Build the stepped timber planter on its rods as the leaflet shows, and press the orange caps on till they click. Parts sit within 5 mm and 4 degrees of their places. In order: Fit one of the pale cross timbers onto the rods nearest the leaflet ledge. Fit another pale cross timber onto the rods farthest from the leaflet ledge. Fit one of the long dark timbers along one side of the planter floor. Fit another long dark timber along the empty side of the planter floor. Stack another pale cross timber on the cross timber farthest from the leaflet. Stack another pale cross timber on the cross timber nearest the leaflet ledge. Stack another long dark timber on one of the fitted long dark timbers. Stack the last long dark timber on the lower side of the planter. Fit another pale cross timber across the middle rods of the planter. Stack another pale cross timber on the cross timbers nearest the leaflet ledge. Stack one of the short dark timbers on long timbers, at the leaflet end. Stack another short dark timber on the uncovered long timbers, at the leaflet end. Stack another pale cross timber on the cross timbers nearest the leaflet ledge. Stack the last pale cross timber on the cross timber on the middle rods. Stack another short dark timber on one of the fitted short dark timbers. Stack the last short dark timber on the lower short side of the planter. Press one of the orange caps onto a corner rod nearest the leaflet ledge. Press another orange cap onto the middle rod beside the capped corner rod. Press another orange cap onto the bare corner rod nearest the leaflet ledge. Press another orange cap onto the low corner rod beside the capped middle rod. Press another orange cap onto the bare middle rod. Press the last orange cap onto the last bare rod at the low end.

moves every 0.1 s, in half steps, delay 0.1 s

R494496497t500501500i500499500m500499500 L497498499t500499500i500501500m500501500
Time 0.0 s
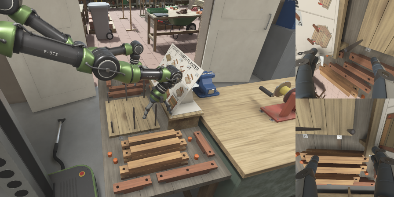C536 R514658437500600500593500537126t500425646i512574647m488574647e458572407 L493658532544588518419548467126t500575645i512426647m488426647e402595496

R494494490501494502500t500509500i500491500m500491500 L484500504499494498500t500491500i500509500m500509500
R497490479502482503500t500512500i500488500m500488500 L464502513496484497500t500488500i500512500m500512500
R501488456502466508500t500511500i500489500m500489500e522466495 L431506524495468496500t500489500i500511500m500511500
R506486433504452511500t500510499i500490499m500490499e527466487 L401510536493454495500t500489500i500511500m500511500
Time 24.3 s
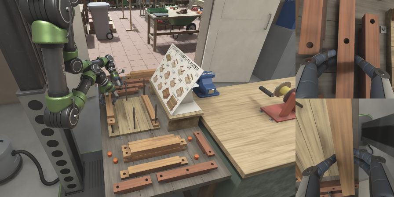C536 R441669472497600499403497475031t500476644i512524647m488524647e417616383 L450693557542591499520489403043t500531646i512471646m488471646e385618502

R498516501 L497498499t500496500i500503500m500503500
R497534499 L497496499t500495500i500504500m500504500
R497552499 L499498498t500495500
R497558499 L500500500t500495500i500504500m500504500
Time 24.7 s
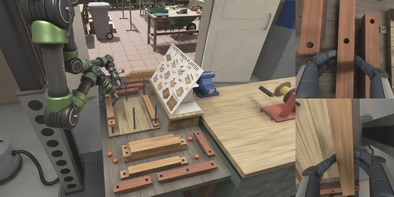C536 R441674472497600499403497475031t500476644i512524647m488524647e417616383 L450692557542591499520489403037t500527646i512473646m488473646e385618502

R497558499500498500500 Lt500499499i500499500m500499500
R497554499 Lt500487496i500509498m500509498
R497546499 Lt500475489i500519494m500519494
R495536498 Lt500467484i500527490m500527490
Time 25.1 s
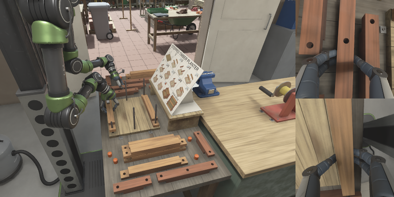C536 R441684472497600499403497474031t500476644i512524647m488524647e418616384 L450693557542591499520489403033t500524644i512474646m488474646e385618502

R495526498
R496520497 Lt500470486i500527490m500528490
hold
R496506497
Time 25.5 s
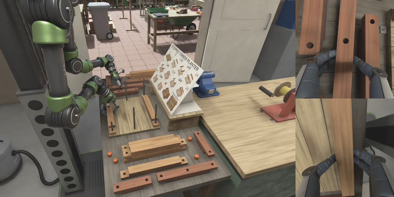C536 R441688472497600499403497474031t500475644i512524647m488524646e418616384 L450693557542591499520489403031t500523644i512474646m488474646e385618502

hold
hold
Rt500517494i500485495m500485495 L497476499
R497498499t500501500i500500501m500500501 L499448498
R497496499t500499500i500501500m500501500 L501412497
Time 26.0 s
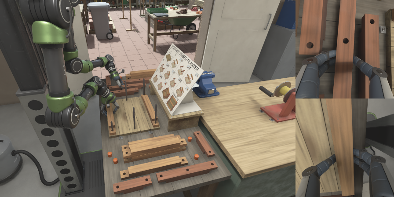C536 R441688472497600499403497474032t500475644i512524647m488524646e418616384 L450691557542591499520489403031t500523644i512474646m488474646e384618501

R497490499t500498500i500503500m500503500 L504388495503500501500
R499474498t500497500i500504500m500504500 L514372488506498503500
R501452497500502500500t500493500i500509500m500509500 L522368478511494508500
R514422492501508502500t500487501i500511500m500511500 L535368465517492511500
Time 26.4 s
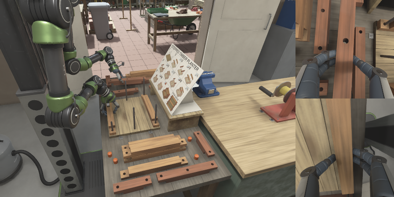C536 R440685472497600499403497474040t500471645i512528647m488527647e418616383 L452671556540591501521492403031t500523644i512474646m488474646e381617498

R531400490501516502500t500491501 L546370454523488512500
R563396481500528504500 L558374440527486515500
R590410473500542504500 L565380427529484518500
R619436466501554506500 L565392411526486518500
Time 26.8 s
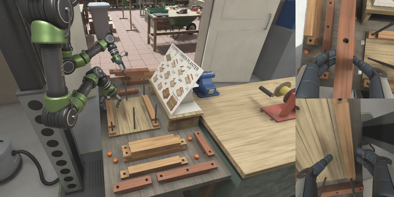C536 R448669470495600500401495486059t500461646i512537647m488537647e413616385 L460648548531594518528509405031t500523644i512474646m488474646e374617504

R635458459501564506500m500501500 L561404395521488513500
R645476452502568508500 L550418379516492507500
R645484445503570505500 L538430367509496504500
R641488433505570504500 L526444357503498501500t500471487i500528489m500528489
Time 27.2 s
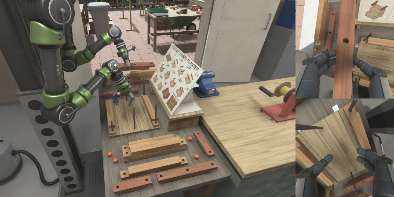C536 R468662465491599504402490519060t500461646i512537647m488538647e410618394 L470633533521593531533523409031t500523644i512474646m488474646e378619514

R634492424505570502500 L517454353496502497500
R622498407503570498500 L508468349492504493500
R610504393504568495500 L502478346489506492500
R592510378502564492500 L494486345485508490500
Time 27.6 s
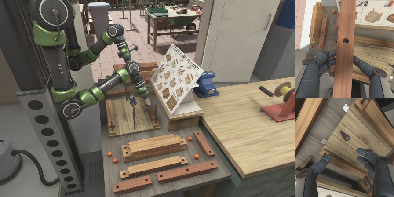C536 R495660450492599512422486561060t500461646i512537647m488538647e416620408 L474624504523592531534522409031t500523644i512474646m488474646e389620518

R575516367501558490500 L491492347483508489500
R551524357500552488500 L488496347482510487500
R532530352498546488500 L487500349482510487500
R513534351495540487500 L488504351482510487500
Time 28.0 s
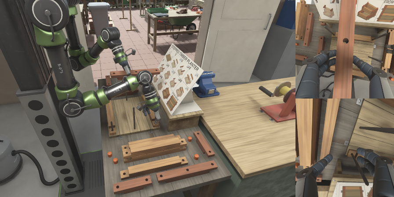C536 R507662429501599516444487582060t500461646i512537647m488538647e416620409 L474622480529593523531513406031t500523644i512474646m488474646e392620518

R499538350494532485500 L488508358482510487500
R487540352492528486500 L489524373483510489500
R480542353491524484500 L490540396485508490500
R478546366490522487500 L492556424489506492500
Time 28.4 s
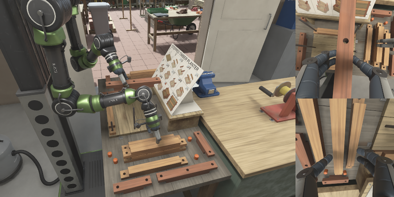C536 R509669399513598512465493593060t500461646i512537647m488538647e409619411 L472624451538592510526500403031t500523644i512474646m488474646e395620514

R480552385491518489500 L494566448493504495500
R486556421493512492500 L497568470
R489556456495508496500 L497566483496502497500
R494540481 L498558492
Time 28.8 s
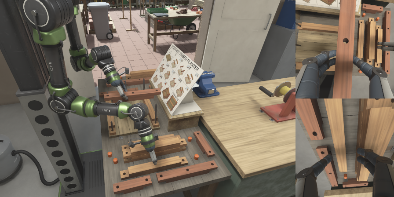C536 R506679380519598507474498597060t500461646i512537647m488538647e407619413 L472636442540591505524495403031t500523644i512474646m488474646e393620516

L497550499t500472488
L497532502
L497514502
hold
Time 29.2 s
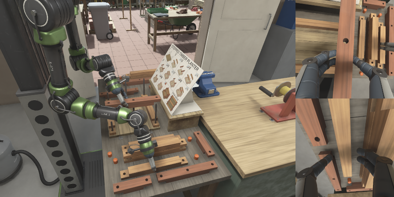C536 R506682379520598506475499597060t500461646i512537647m488538647e407619413 L472644441541591504523494403031t500523644i512474646m488474646e391620519

hold
L498502501500500496500
L497506504501500493500
L497514504
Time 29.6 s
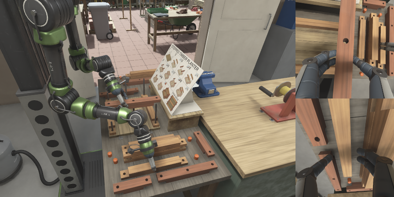C536 R506682379520598506475499597060t500461646i512537647m488538647e407619413 L472644441543590504523494403031t500523644i512474646m488474646e391620519

L497520502
L498524501
L498524501
L498516501
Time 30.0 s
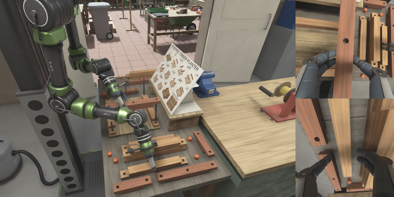C536 R506682379520598506475500597060t500461646i512537647m488538647e407619413 L472648441544590505523494403031t500523644i512474646m488474646e390620520

hold
hold
hold
L496518500
L497540502
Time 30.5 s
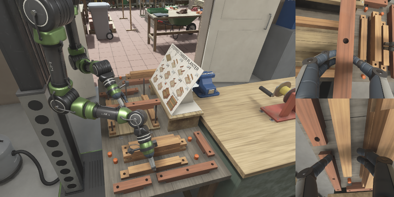C536 R506682379520598506475500597060t500461646i512537647m488538647e407619413 L472650441544590504523494403031t500523644i512474646m488474646e389620521

L497568502
L498586501501500497500
L498596501
L497596502
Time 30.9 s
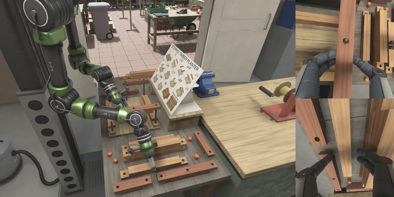C536 R506682379520598506475500597060t500461646i512537647m488538647e407619413 L472663441544590505523494403031t500523644i512474646m488474646e388620522

L496584500
L497572499t500472489i500529488m500529488
L498558497
L499550498
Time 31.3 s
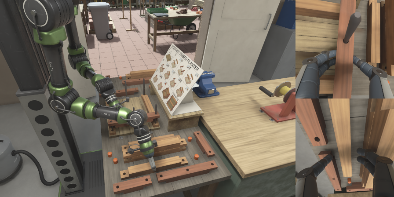C536 R506682379520598506475500597060t500461646i512537647m488538647e407619413 L472676441544589505523494403031t500523644i512475646m488475646e388620522

L499544498
L499540498
L499534498500498500500
L499526498
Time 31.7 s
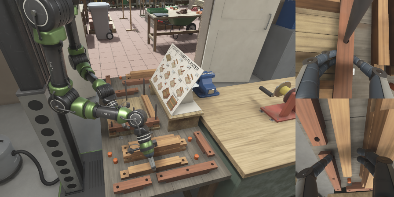C536 R506682379520598506475500597060t500461646i512537647m488538647e407619413 L472686441544589505523494403031t500524644i512475646m488475646e390620521

hold
hold
hold
Lt500478493i500522492m500522493
